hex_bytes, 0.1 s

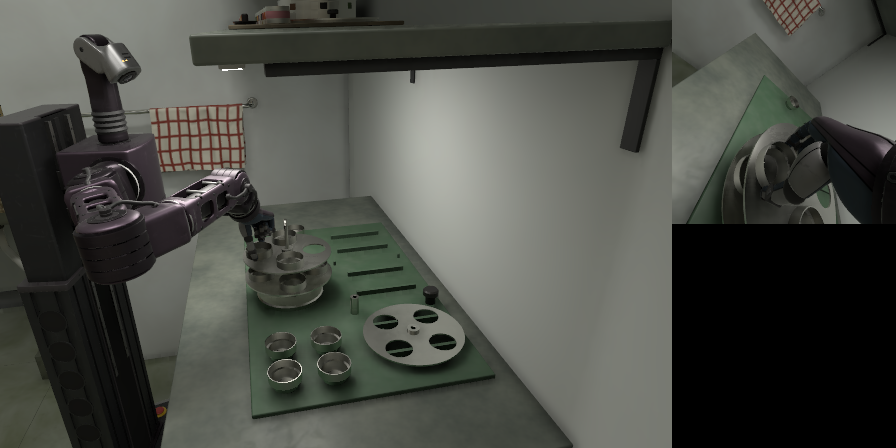R -180 443 906, 14 99 -1, 11 0 99, 34, tips 13 8 105, 13 71 105, 6 38 53, -9 35 47, -18 35 43. Base. Camera 1424, -1 39 92, 100 3 0

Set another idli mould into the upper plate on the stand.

8008008008008008008E880D7E5800801828800800800800800800800800800800800800800
